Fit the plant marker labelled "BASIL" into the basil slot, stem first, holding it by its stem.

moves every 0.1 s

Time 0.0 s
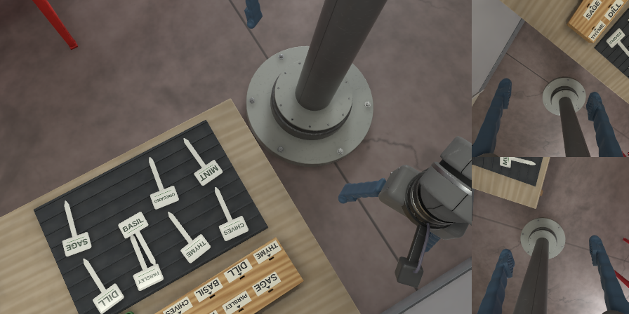C575 R499663364500600500416500555124e444618424 L564669270500600500416500555124e644621287

R500500500500500500493
R499501497499505500500
R496501491498513500486
R493503483497525500500
R489504475496536499479
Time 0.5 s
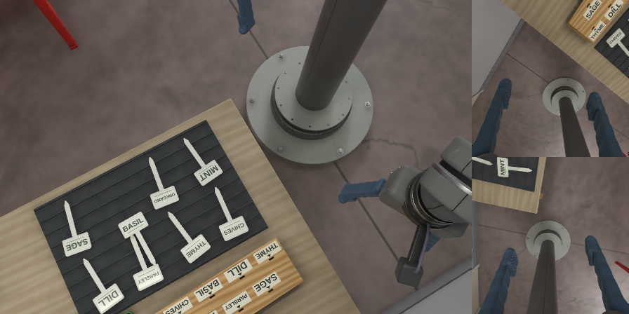C575 R498663361500600498426501567105e444619424 L564669270500600500416500555124e644621287

R486506468494547498500e503520491
R484507463493555497492e504525489
R482508459492561496500e505529488
R481509457492563494493
R481509457491564493500e506522489
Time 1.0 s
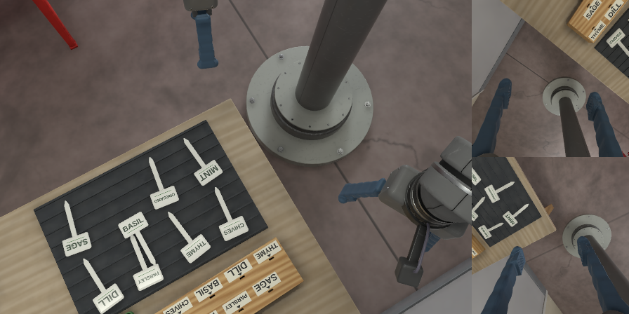C575 R491666346500599489494511599088e446628419 L564669270500600500416500555124e644621287

R481510457491564492493e506518490
R482510457491563491500e505514491
R482510457491563489492e506516490
R481510457491563487500e506514491
R481511457491563486493e506511491
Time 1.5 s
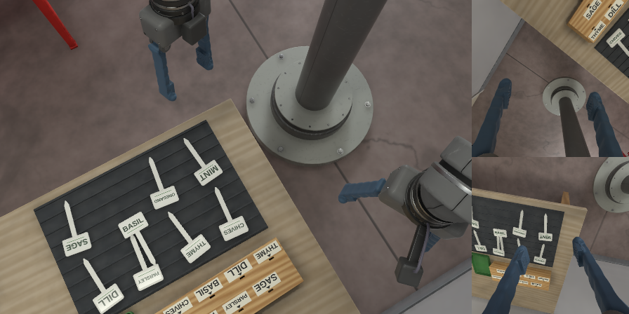C575 R483670329500598478574515566069e449634415 L564669270500600500416500555124e644621287

R481512457491562485500e506510491
R482512457491562483493e507510491
R482513457490561482500e507511491
R482513458490561480492e507512490
R482514458490561479500e509515489
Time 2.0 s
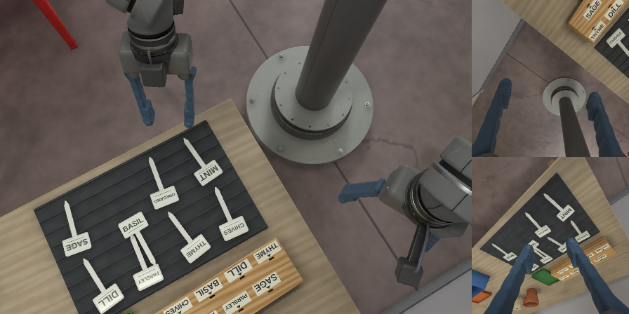C575 R476675312500594467599496487052e451638410 L564669270500600500416500555124e644621287

R483515458490561478493e510515488
R482516459491560476500e511515488
R483517459490559475493e511514487
R482518459490558474500e513516487
R483519460490558473492e514517487
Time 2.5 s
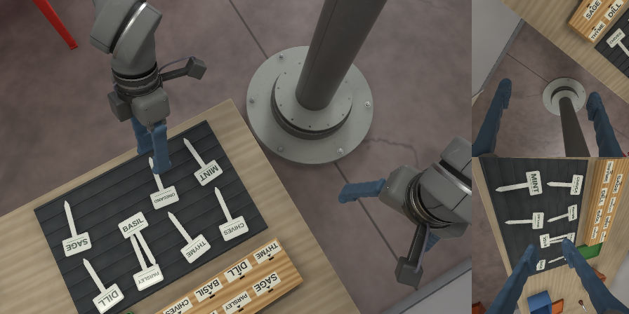C575 R469682296499590456552463423034e456644405 L564669270500600500416500555124e644621287

R483520460490557471500e514515487
R484522461490557470493e515517486
R484524462490556468500e517519486
R485526464490556467500e518519486
R485529466490555466500e518519487
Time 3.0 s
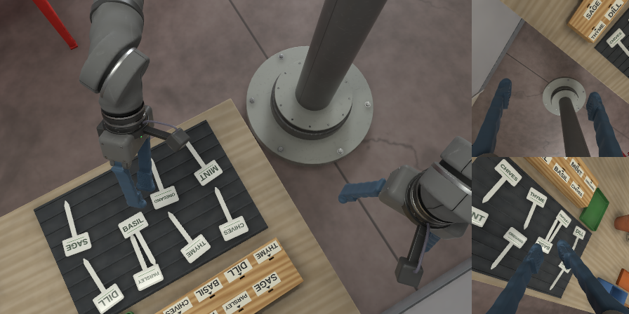C575 R462691281499584447467449421024e462650399 L564669270500600500416500555124e644621287

R486531468490554465500e519520488
R488534471490553464500e521524489
R490537474490552463500e521525491
R492537480491548464500e520527495
R494536486491543466500
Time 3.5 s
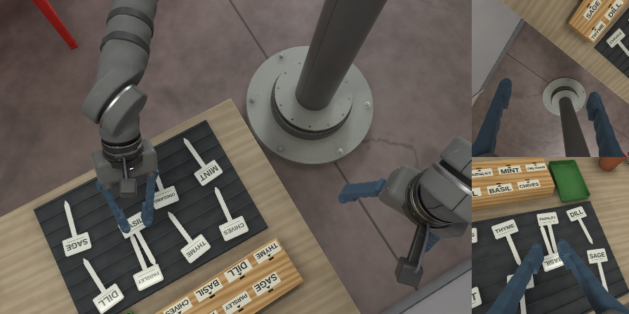C575 R458705271498578438407476473024e470658394 L564669270500600500416500555124e644621287

R497530491492535472500
R498524495494527478500
R499515497496517486500
R499508499
hold
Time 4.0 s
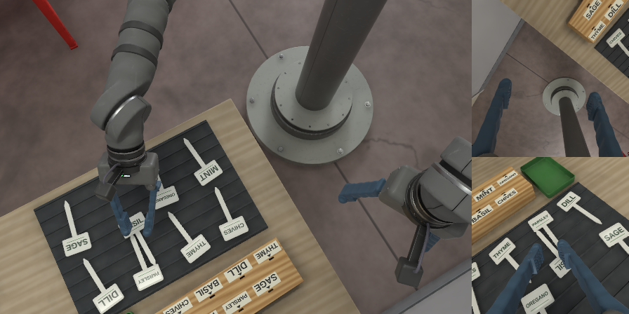C575 R457713269498574433400500503024e475666394 L564669270500600500416500555124e644621287

hold
hold
R500500499
R500502495
R500506490
R500512486500501500500
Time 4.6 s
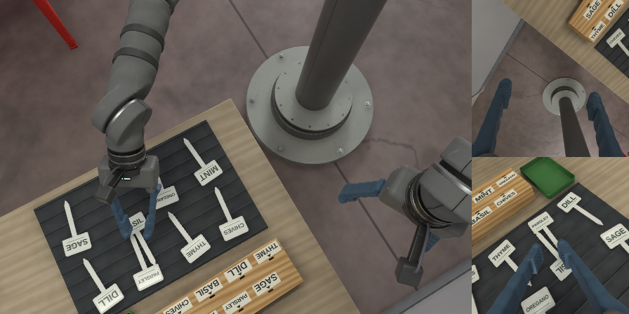C575 R457714267498574433400500503024e476666393 L564669270500600500416500555124e644621287

R500517485
R500520489
R500519493
R500516497
R500512498
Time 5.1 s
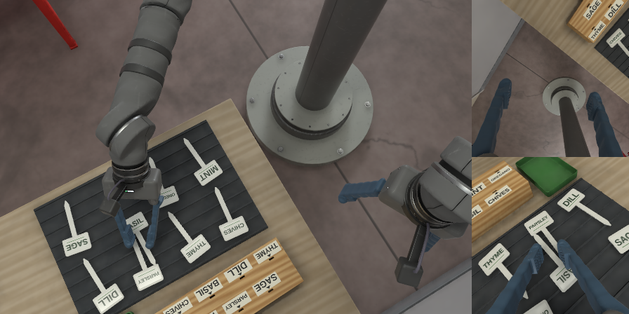C575 R457721264497574433400500504024e482664387 L564669270500600500416500555124e644621287

R500509499
R499506500
hold
R500502500
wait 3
R500500500
R501499500500499500500
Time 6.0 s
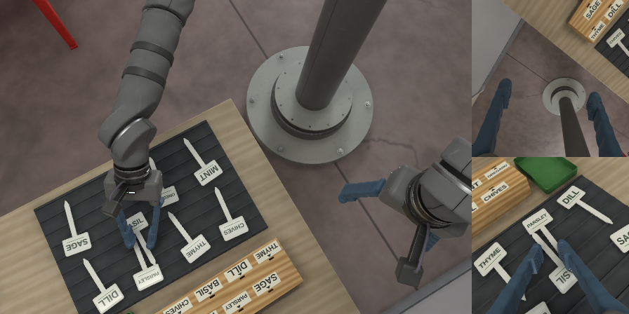C575 R457723264497574433400500505024e483664386 L564669270500600500416500555124e644621287

R502499501
R504499503
R505500504
R505501504
R505502504
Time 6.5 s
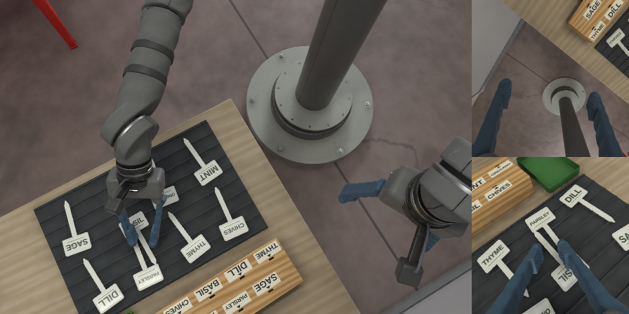C575 R458722265497574433400499504024e482666388 L564669270500600500416500555124e644621287

R505503503
hold
R502502502501500499500
R501502501
hold
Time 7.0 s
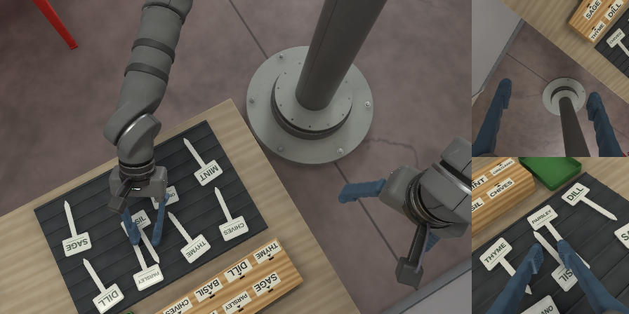C575 R459723265497574433400500504024e482667389 L564669270500600500416500555124e644621287

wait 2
R500500500
R499499499
hold
R498500498
hold
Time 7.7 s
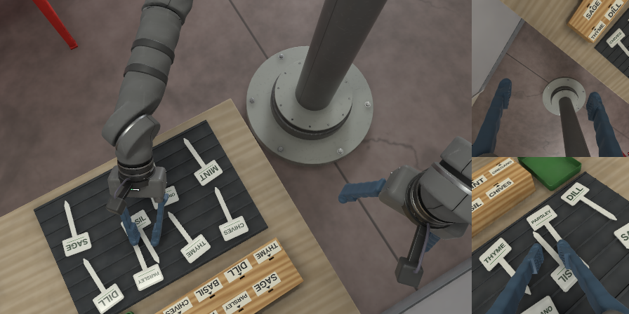C575 R459723265498575434400500504024e482666389 L564669270500600500416500555124e644621287

R499501500
R499501502
R498502504
R496501507
R494501511
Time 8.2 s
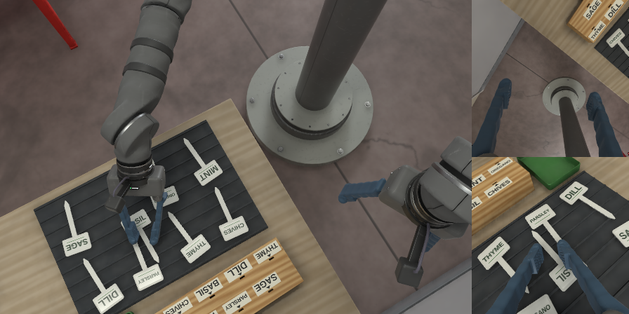C575 R458723266498575433400500504024e481667390 L564669270500600500416500555124e644621287

R491500516
R490501520
R490501523
R490501524
R490502525
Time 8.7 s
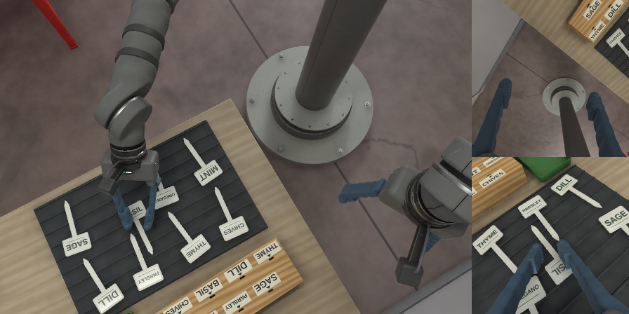C575 R454723274497575434400500504024e476671398 L564669270500600500416500555124e644621287

R491502525
R493502523499500499500
R495502521
R496502517
R497501512
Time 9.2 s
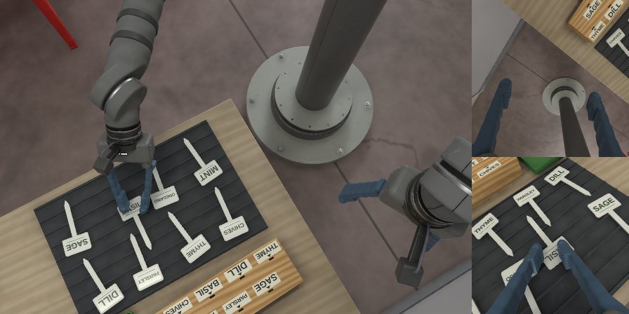C575 R452723282498574433400500504024e471675407 L564669270500600500416500555124e644621287

R498499506500498500500
R499495501500497500500
R499490493499494500500
R500484486498493500500
R500485479498492500500
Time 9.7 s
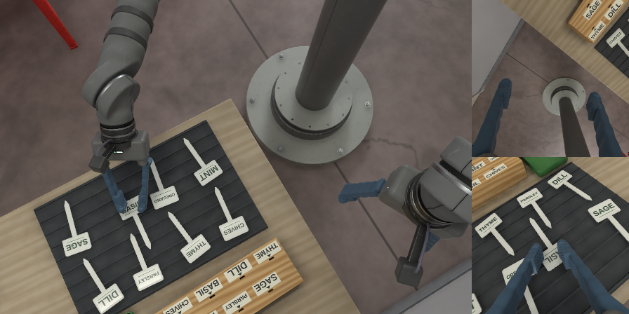C575 R451720282501573432400500499024e470674407 L564669270500600500416500555124e644621287

R501489476498492500500
R501494477498492500500
R502498480499493500500
R502500487
hold
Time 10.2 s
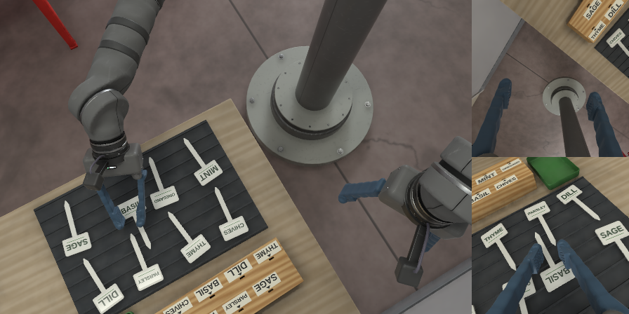C575 R452718273508572431401501488024e473667398 L564669270500600500416500555124e644621287

hold
hold
hold
R503501499499496500492
R505503498498491500500
R507506498497488500500
